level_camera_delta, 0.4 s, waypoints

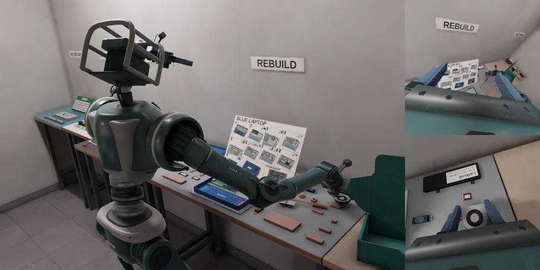R 485 768 1250, 48 76 44, 67 1 -74, 54. L -85 228 1527, 92 37 9, 15 -11 -98, 110. Base. Camera 811, -4 34 94, 99 11 0

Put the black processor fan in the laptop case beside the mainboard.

R428452531500499500494 L500500500 B500500500
